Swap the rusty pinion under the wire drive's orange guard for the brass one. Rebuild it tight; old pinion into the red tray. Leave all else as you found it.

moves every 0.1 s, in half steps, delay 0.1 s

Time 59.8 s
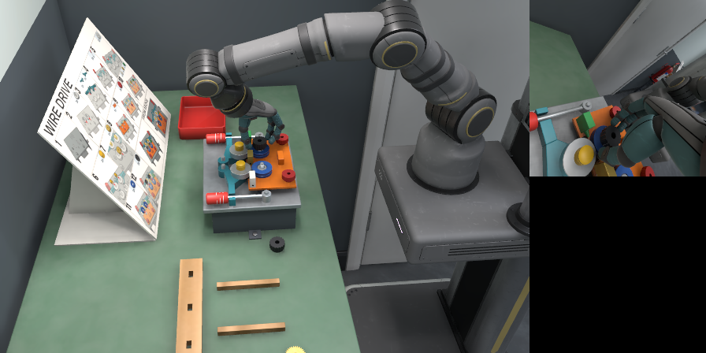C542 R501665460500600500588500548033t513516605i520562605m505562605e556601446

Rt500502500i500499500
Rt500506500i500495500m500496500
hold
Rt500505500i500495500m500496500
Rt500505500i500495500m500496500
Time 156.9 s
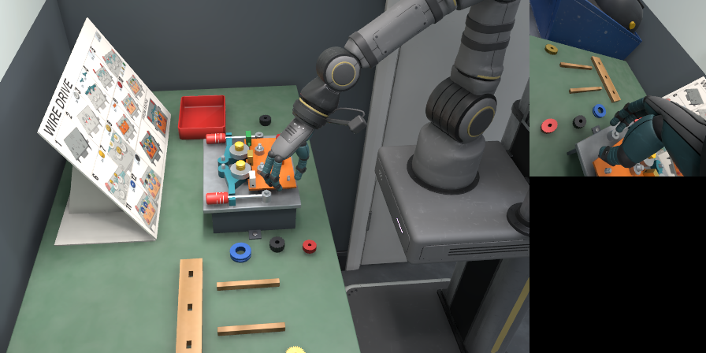C542 R513663431501600500407501462031t512517604i520561605m506561606e603582465

R470500556501620502500
R475498561501628502500
R479496569503640503500
R486496573503648503500
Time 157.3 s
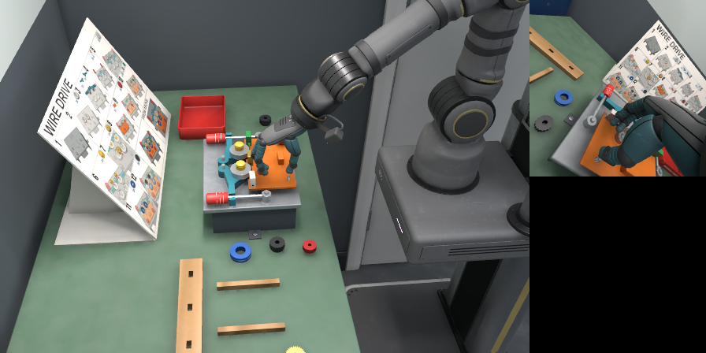C542 R509663439502600499403502525031t512517604i520561605m506561606e600582460

R495496578503654503500
R505496578503656503500
R513498578504658501500
R519498580504658499500
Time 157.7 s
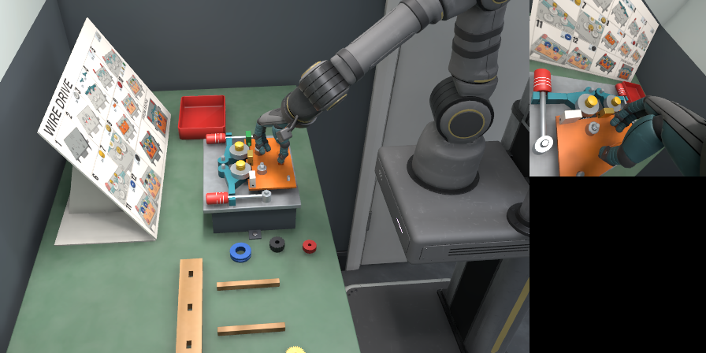C542 R508662451500600498451501587031t512517604i520561605m506561606e587583460

R522500579503656497500
R522502577503654497500
R521504566501646496500
R517508552501638496500
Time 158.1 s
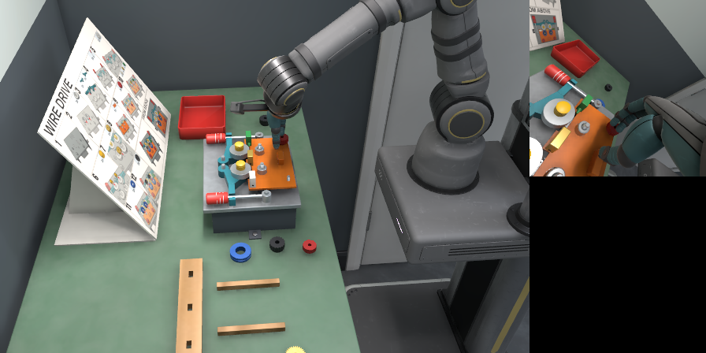C542 R511662463499600499531501595031t512517604i520561605m506561606e573587463

R510516532501628496500
R503524518501610496500
R502532507501576498500
R501534504e471518515
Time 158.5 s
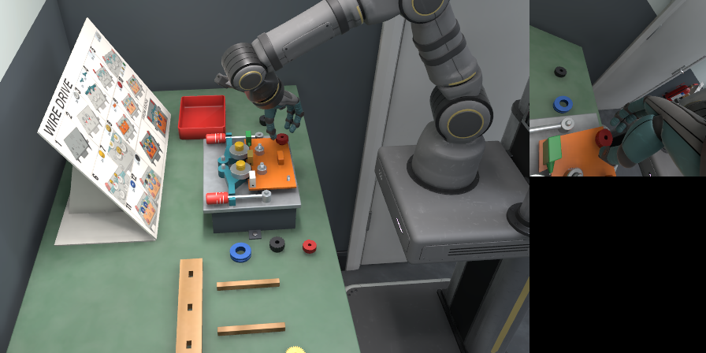C542 R513665468500600500583500556031t512517604i520561605m506561606e564592465

R499526502
hold
R500506500
hold
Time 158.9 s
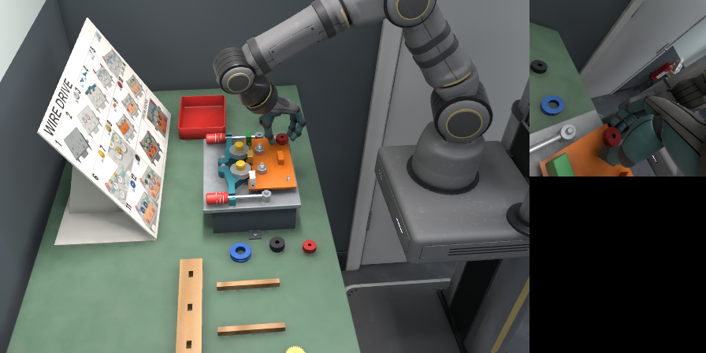C542 R513669468500600500589500545031t512517604i520561605m506561606e562593466

hold
hold
Rt500504500i500496500m500495500
Rt500505500i500495500m500494500
Rt500505500
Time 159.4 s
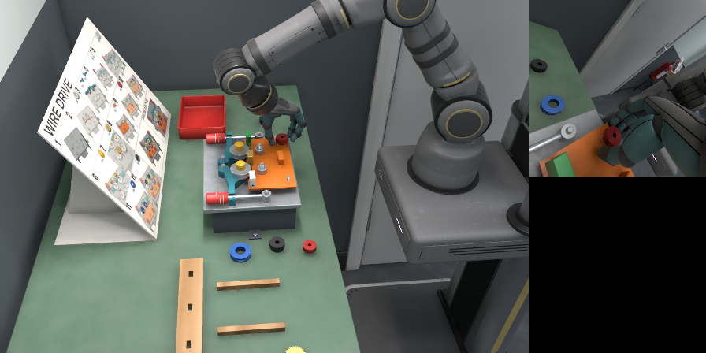C542 R513669468500600500589500545028t513519604i520560605m506559606e562593466

Rt500504500i500495500m500494500
Rt500504500i500495500m500499499
Rt500499500i500495500
Rt500504499i499499499m500496498
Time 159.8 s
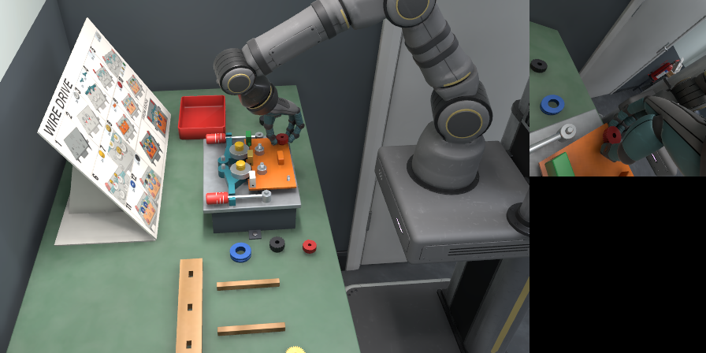C542 R513669468500600500589500545021t513522605i521555606m506556605e562593466

R498500501500492500500t501512496i499496498m499492497
R498500499500452500500t501516496i499494498m499491498
R498498499500404500500
R500498500500364500500t501513496
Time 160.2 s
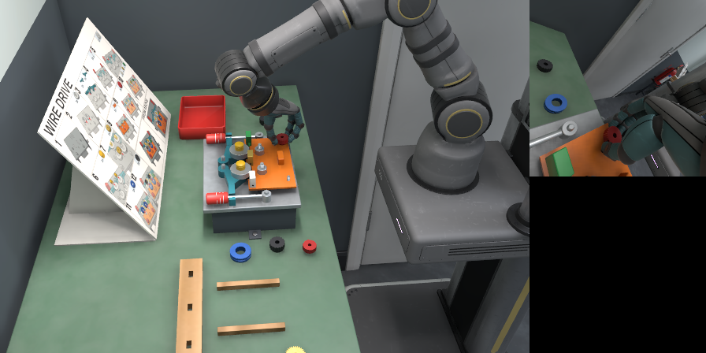C542 R513669468500600500579500561019t513524604i520555605m505555605e564592465

R499498502500344500500m500492497
R499498502500336500500t501514496i499493498
R499498502502334501500t501516495i498492497m500491496
R500498500502332501500t501518494i498492497m500490496
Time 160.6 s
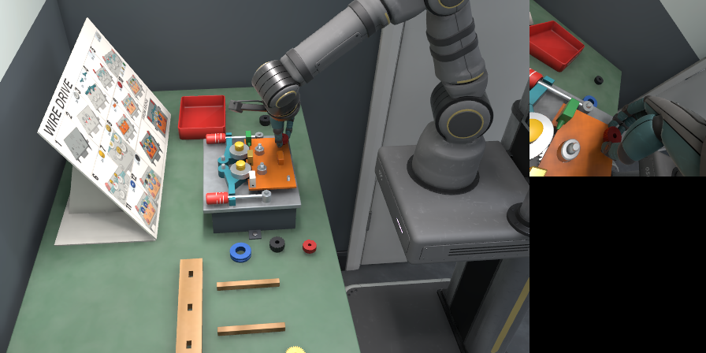C542 R513669468500600499507501600018t513523604i520554605m505554605e580585463

R500498500502334499500t501520493i499492497
R500498500502338499500
R500498500502342501500
R500498500501358502500
